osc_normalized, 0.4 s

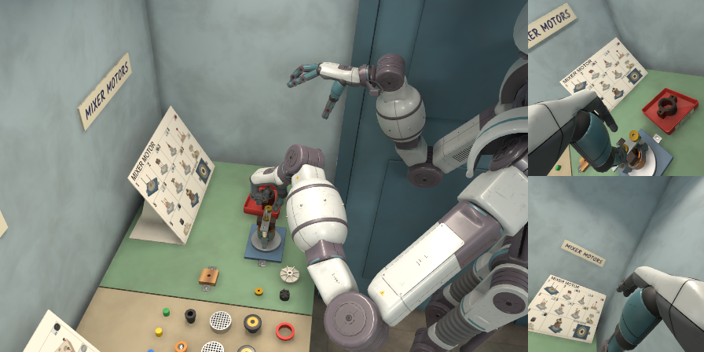R 628 -9 423, 54 21 -81, 82 9 57, 119, tips 21 -14 152, 30 130 154, 6 130 154. L 627 238 175, 1 0 -100, -100 -7 -1, 20, tips 22 -30 153, 23 -86 155, 9 -55 87. Base. Camera 87 1158 1156, 40 -66 -63, -85 -52 1

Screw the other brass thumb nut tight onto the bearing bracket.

[0.000, 0.000, 0.000, 0.000, 0.000, 0.000, -1.00, 0.000, 0.000, 0.000, 0.000, 0.000, 0.000, 0.000, 0.000, 0.000, -0.207, 0.437, -0.187, 0.000, 0.004, 0.179, 0.66, -0.006, -0.001, 0.001, 0.000, 0.000, 0.000, 0.002, 0.002, 0.018, 0.000, 0.000, 0.000]
